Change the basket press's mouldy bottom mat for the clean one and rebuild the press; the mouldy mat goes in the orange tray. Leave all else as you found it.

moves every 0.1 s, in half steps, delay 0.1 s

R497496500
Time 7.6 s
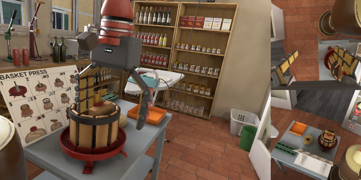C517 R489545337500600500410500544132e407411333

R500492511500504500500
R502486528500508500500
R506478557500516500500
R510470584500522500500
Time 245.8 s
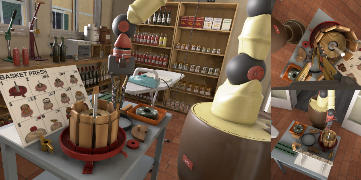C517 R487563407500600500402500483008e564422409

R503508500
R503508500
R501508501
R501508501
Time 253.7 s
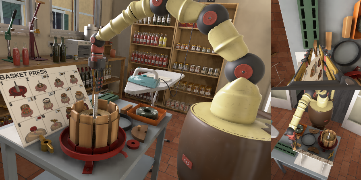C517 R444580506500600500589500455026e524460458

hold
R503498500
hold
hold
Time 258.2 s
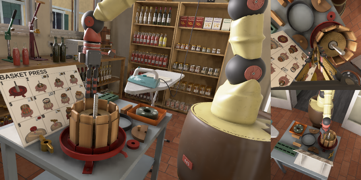C517 R457561422500600500546500411008e543431415

R504500496
R503506497
R503508497
R503508500
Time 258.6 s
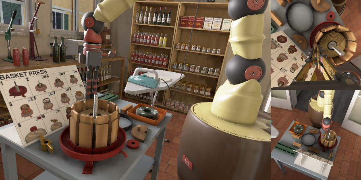C517 R457563421500600500546500411008e542431415

R503508500
R503508500
R503508497
R501508499
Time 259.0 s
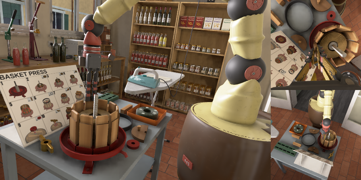C517 R457565421500600500546500411008e541432415

R501508499
R503508500
R503508500
R503508500
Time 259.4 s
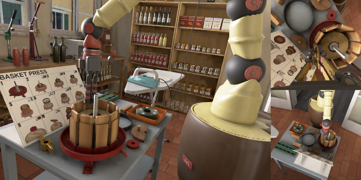C517 R457568421500600500547500411008e540433415

R501508499
R503508500
R503504500
R503496500
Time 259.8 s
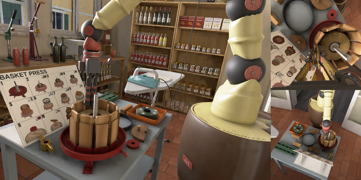C517 R457569421500600500547500411008e539434415

hold
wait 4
R503496500500500500518
hold
hold
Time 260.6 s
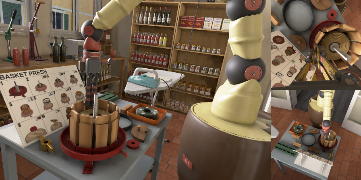C517 R457569422500600499547499412008e539434415

hold
hold
R503498497
hold
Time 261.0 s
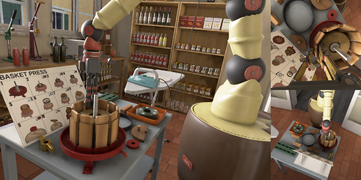C517 R457569422500600500547500411026e539434415

hold
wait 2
R503494500
R503490500
R504486499
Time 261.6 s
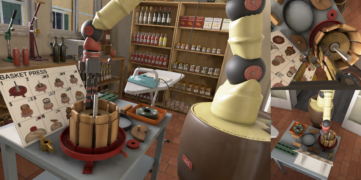C517 R457569422500600500547500411026e540434415

R503474497
R503462497
R501454499
R503458500
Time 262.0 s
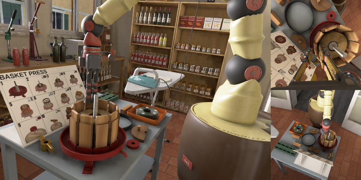C517 R457563421500600500547500411026e542431415

R503472500
hold
hold
hold
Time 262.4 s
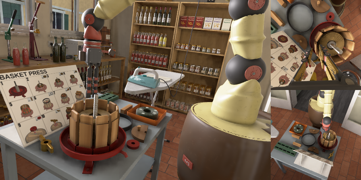C517 R457560421500600500547500411026e544430415

hold
R511480503501500501487
R524466511
R547468524500502500500
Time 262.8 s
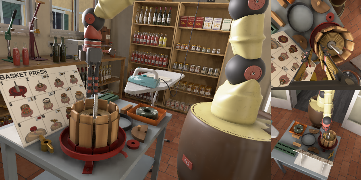C517 R458557422500600500547500412026e547428415

R571488538500504500500
R587512550500506500500
R594530555500506500500
R594550555500506497500
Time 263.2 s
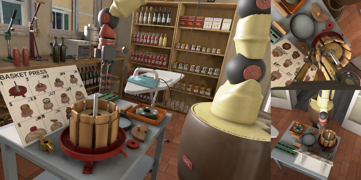C517 R474558432499600500543500410013e557424418

R587568550501504499500
R571590541501504499500
R554604532
R535608520501502499500
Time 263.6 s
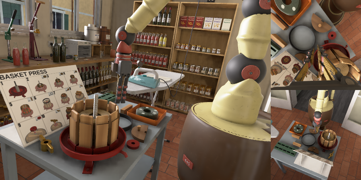C517 R489576441500600499541500409013e556428423

R519606509
R510592502
R506576500
R503554500
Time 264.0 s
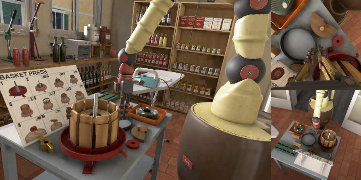C517 R491595442501600500540500409013e545437427

R504536499
R501518499
hold
hold
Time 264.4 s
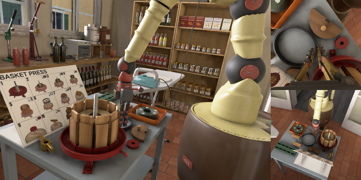C517 R491601442500600500540500409013e542441428

hold
R501498499
hold
hold
hold
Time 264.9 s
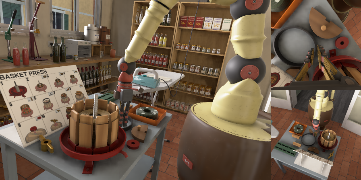C517 R491601442500600500540500409013e542441428

R501508499
R500520497
R502528496
R503528497
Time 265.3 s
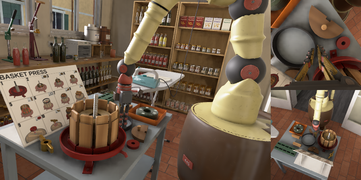C517 R491605442500600500540500409013e539443428

R501526499
R503524500
hold
R504502499
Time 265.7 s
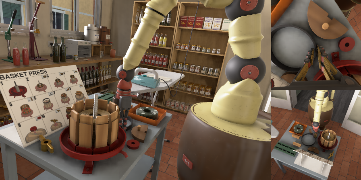C517 R491610442500600500540500409013e536447429

R501496499
hold
hold
hold
hold
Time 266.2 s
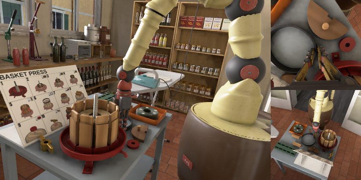C517 R491610442500600500540500409013e536447429

R503498500
hold
hold
hold
R501496499500500500487
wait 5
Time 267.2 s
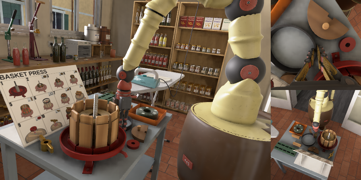C517 R491610442500600500540500409004e536447429

hold
hold
hold
hold
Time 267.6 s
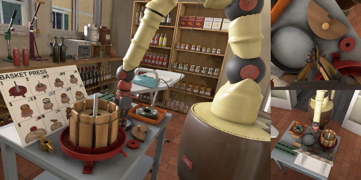C517 R491610442500600500540500408004e536447429

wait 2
R501488501496500498500
R501478501489500497500
R500464503483500494500
R500458506478500491500
R498450507474500489500
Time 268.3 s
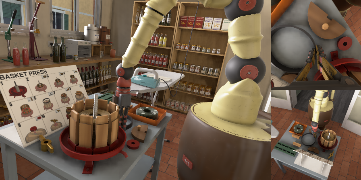C517 R491606442504600492540491409004e537445433

R497444511469500488500
R494438514467500487500
R494436517465500486500
R494438520464500484500
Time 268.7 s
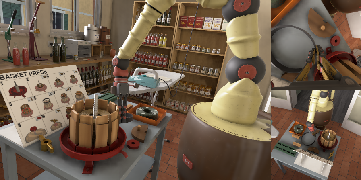C517 R490596445513595470538468413004e537445441

R493440522464500484500
R491442525464500484500
R490442528464500484500
R489442529465500486500
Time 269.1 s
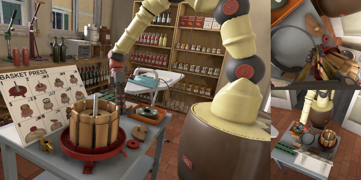C517 R487584450523582448533443425004e533451451

R489442529467500487500
R490438528472500488500
R492432527478500491500
R495424510487502495500
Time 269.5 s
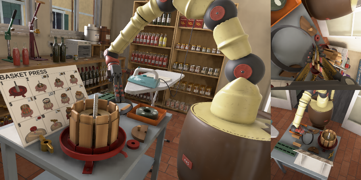C517 R485573456530566431526425440004e530458460

R499420493496508498500
R497408470500518500500
R492398453499530501500
R487394439497540500500
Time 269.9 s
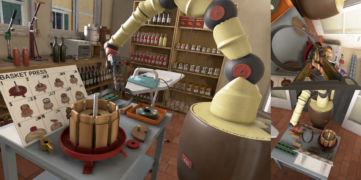C517 R483557453525562426520422441004e537447456

R484398430497548500500
R482404421497552500500
R481408417496556501500
R479412413496558501500
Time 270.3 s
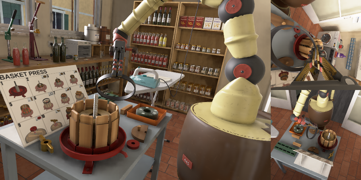C517 R480538438499560420499420440004e553431444

R478414411496560501500
R478420414497558500500
R479428419497556500500
R479440421497556503500
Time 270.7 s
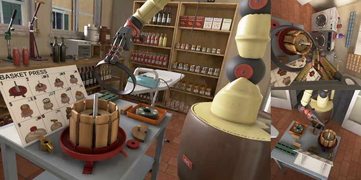C517 R475522421466558426476418447004e573418427

R483454426497552503500
R491480446499538501500
R495502472500522500500
R497510491
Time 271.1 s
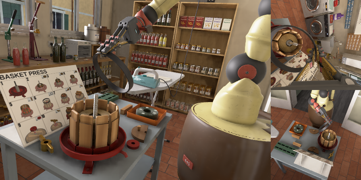C517 R472516407444556439463417459004e587414416

R499504501500504500500
hold
hold
R506494497501500499500
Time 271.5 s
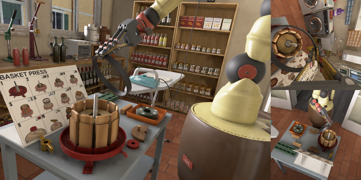C517 R471518407442555440462417460004e588414416

R504496499
hold
hold
R493514493504500496500
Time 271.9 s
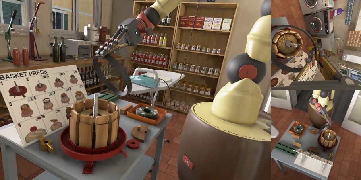C517 R471518407442556441461417460004e588414416

R487536483507500493500
R480552475512500489500
R477556475515500486500
R476556474521500481500
